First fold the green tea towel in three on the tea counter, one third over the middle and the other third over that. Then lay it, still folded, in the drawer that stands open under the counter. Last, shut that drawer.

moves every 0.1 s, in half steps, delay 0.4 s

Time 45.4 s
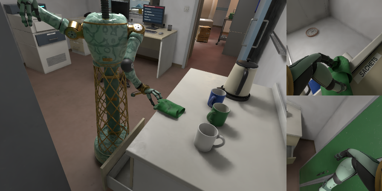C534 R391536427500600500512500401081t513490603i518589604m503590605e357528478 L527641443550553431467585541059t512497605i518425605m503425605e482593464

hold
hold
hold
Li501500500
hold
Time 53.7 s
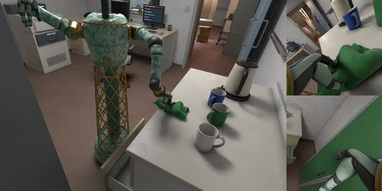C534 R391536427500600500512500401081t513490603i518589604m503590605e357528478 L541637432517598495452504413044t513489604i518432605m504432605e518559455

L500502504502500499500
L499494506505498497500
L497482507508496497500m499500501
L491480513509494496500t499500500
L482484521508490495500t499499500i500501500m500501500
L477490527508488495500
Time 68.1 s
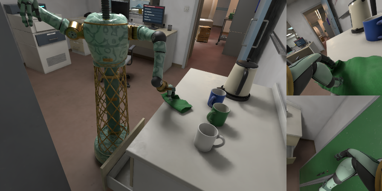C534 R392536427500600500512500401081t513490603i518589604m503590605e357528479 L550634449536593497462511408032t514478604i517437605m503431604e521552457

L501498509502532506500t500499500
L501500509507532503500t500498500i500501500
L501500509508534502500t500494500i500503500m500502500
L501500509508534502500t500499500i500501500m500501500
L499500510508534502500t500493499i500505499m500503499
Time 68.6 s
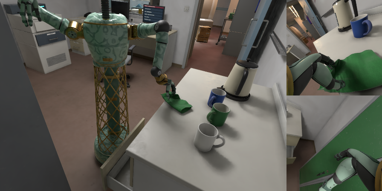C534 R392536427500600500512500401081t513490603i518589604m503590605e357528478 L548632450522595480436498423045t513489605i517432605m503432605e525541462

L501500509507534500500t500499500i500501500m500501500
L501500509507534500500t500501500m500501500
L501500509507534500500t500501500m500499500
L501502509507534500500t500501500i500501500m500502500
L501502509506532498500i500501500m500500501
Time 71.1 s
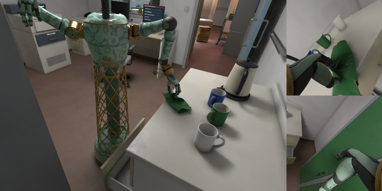C534 R392536427500600500512500401081t513490603i518589604m503590605e357528478 L552632458504600494429507570027t513480604i517441605m504440605e535538473

L499500503500500500500
hold
L500500500498502501500
L502500499498506504500
L503500498495512508500t500501500i500499500m500499500
L506500494491518513500
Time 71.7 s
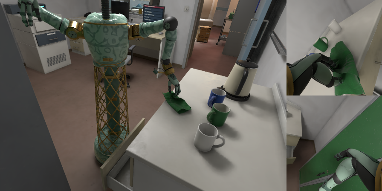C534 R392536427500600500512500401081t513490603i518589604m503590605e357528478 L552632458505600494437507577026t513480605i518441605m504442605e536538474

L507502493489522516500i500498500m500498500
L508502495489524516500
L507504496491522515500
L502510496495516510500
L501518497496508505500
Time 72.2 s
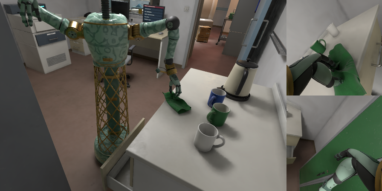C534 R392536427500600500512500401081t513490603i518589604m503590605e357528478 L553633456496599489445507583028t512481605i518441605m504441605e540538479

L499520498
L498518501
L498510504
L496504500
L491504487500494500500t500502500
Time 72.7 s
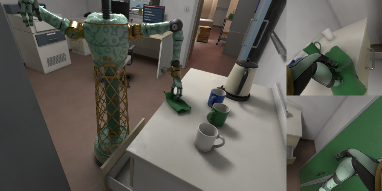C534 R392536427500600500512500401081t513490603i518589604m503590605e357528478 L554636455484597484457507590029t512481605i518439605m503439605e546543488

L486504474500488500500
L479504464500484500500t501502500
L476504458500482500500
L475504457498480501500
L474504455497480499500
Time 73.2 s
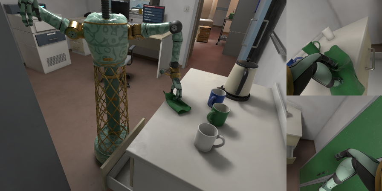C534 R392536428500600500512500401081t513490603i518589604m503590605e357528478 L553637453485598484454507589029t512481604i518439605m503439605e546544487

L473502458499480498500
L473504458500480500500
L475504457498480501500
L475504457498480501500
L475504457499480498500
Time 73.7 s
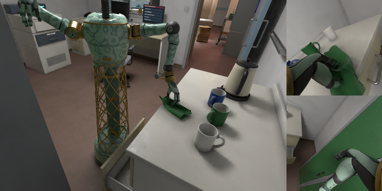C534 R392536427500600500512500401081t513490603i518589604m503590605e357528478 L547637441488598482439507579030t512482604i518439605m503439605e541544477

L475502457499480498500t502500500
L475504457500480500500t502500501
L475504457500480500500
L473502458500480500500
L474504460500480500500
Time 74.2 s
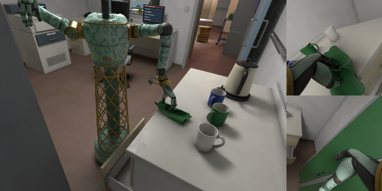C534 R392536428500600500512500401081t513490603i518589604m503590605e357528478 L540637429492598480426507566030t512482604i518439605m503439605e530544465

L480504465497484499500
L484504475497488499500t500501500
L492504488500494500500
hold
Lt500502500
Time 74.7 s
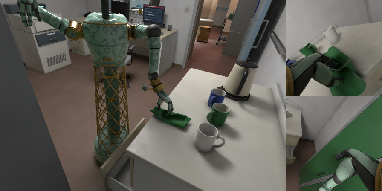C534 R391536427500600500512500401081t513490603i518589604m503590605e357528478 L534637416495598479415507552029t513481605i518439605m503439605e515545456

hold
L499500503m500500501
L498488504
L499478506499502498500
L499476510495506496500
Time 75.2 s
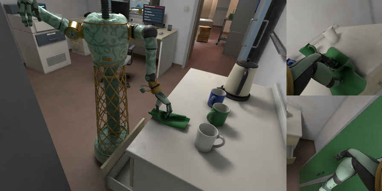C534 R391536427500600500512500401081t513490603i518589604m503590605e357528478 L532637414496598478413507548030t513481605i518439605m503439605e510546454

L499480513491512494500t500499500m500501500
L499490513487520491500i499501500
L503498512484524489500m500501499
L503502512482526490500
L502502511482526490500
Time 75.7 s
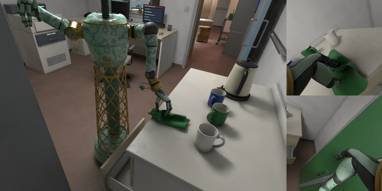C534 R391536427500600500512500401081t513490603i518589604m503590605e357528479 L532633414497597476415510551031t513483605i518439605m503439606e510542455

L500502512484526489500
L501502513484526489500t500498500
L501502513482526490500t500494499i500502500m500502500
L501502513481528493500t500499500i500499500m500500501
L501502513481528496500i501500500m500501500
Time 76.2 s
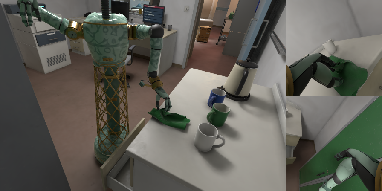C534 R392536427500600500512500401081t513490603i518589604m503590605e357528479 L532632417499592460433529568029t513482605i517440605m503440605e519546457

L501502513481526496500i501500500
L503502512479526497500
L502502511478526500500
L502502511478526500500t499500500i500501500
L503502512478526500500t500499500i500499500
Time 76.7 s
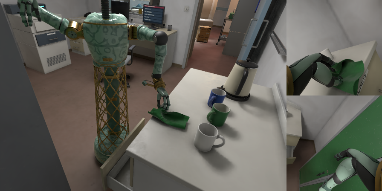C534 R392536427500600500512500401081t513490603i518589604m503590605e357528479 L532632419494584447452544576026t513479604i518441605m503441605e524553459

L501502513481526500500t500494499i500502500m500502500
L500502512483522499500t500499500i500499500m501500500
L501500509486516500500i500501500m500501500
L500500504491512501500m500499500
L499500503496506500500
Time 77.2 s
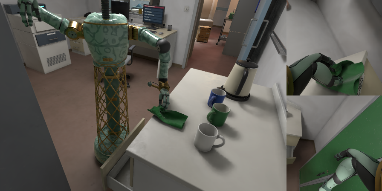C534 R392536427500600500512500401081t513490603i518589604m503590605e357528479 L532633421479572434472560575025t513479604i518441605m503442605e529563462

Lt500501500
hold
hold
hold
Lm500501500
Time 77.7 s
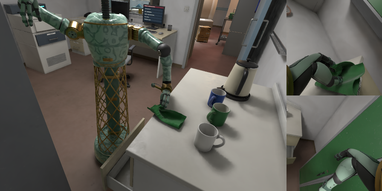C534 R392536427500600500512500401081t513490603i518589604m503590605e357528478 L532633423471566431480567572025t513479604i518443605m504442605e531569464

L498500501
L497500499
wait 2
L499498503
R499502503
R499506503e501506497 Le503498501
R499512503e502512496 Le504498500
R499518503e503518498 Le501500497
R499524503e503522498 L501498502e500500496
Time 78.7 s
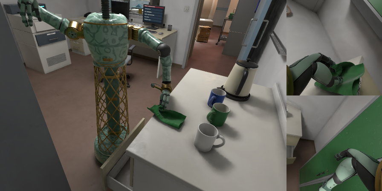C534 R392536427500600500512500401081t513490603i518589604m503590605e357528478 L532633422472566431480567572024t513479604i518443605m504442605e530569464

R499528503e501528497 Le501498497
R499532503e502532496 Le501500497
R499534503e502536496 L499498503e499500498
R499538503e503538498 Le499500498
R499540503e502538499 Le497500499
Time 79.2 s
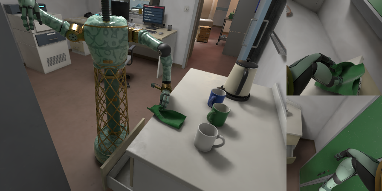C534 R392540427500600500512500401081t513490603i518589604m503590605e357532479 L532633422472566431480567572024t513479604i518443605m504442605e531569464

R499540503e501540497 Le496502500
R499540503e501540497 Le493502500
R499542503e501540497 Le494502502
R499540503e501538497 Le492502503
R499536503e502536499 Le491504504
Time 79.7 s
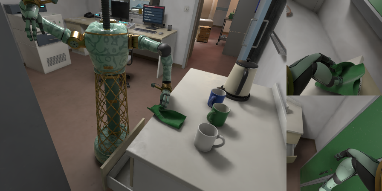C534 R392550427500600500512500401081t513490603i518589604m503590605e357542479 L532632422472566431480566572024t513479604i518443605m504442605e531569464

R499532503e503534498 L498500501e491504504
R500530504e502532496 Le492504505
R500526504e501526497 Le493504504
R499520503e501520497 Le494504502
R499516503e501514497 L499502503e496504500
